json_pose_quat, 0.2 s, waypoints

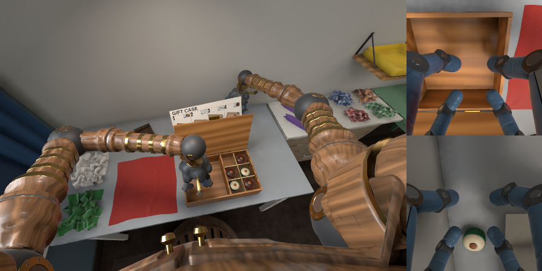R 855 -393 68, 14 0 -99, -69 72 -10, 65, tips 0 -42 179, 42 0 179, 0 42 179, -42 0 179. L 361 -33 179, -2 1 -100, -70 72 1, 57, tips 0 38 179, 38 0 179, 0 -39 179, -39 0 179. Base. Camera 108 -16 909, 55 -11 -83, -19 -98 0
{"right": {"position": [0.855, -0.393, 0.068], "rotation": [0.065, -0.376, 0.924, -0.025], "gripper": 0.065, "thumb": [0.000, -0.042, 0.179], "index": [0.042, 0.000, 0.179], "middle": [0.000, 0.042, 0.179], "ring": [-0.042, 0.000, 0.179]}, "left": {"position": [0.361, -0.033, 0.179], "rotation": [0.006, 0.375, -0.927, -0.005], "gripper": 0.057, "thumb": [0.000, 0.038, 0.179], "index": [0.038, 0.000, 0.179], "middle": [0.000, -0.039, 0.179], "ring": [-0.039, 0.000, 0.179]}, "base": [0.000, 0.000, 0.000]}

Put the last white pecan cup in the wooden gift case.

{"right": {"position": [0.857, -0.357, 0.068], "rotation": [0.077, -0.379, 0.922, -0.030]}, "left": {"position": [0.380, 0.065, 0.189], "rotation": [0.012, 0.376, -0.927, -0.014], "index": [0.039, 0.000, 0.179], "middle": [-0.001, -0.039, 0.179]}}
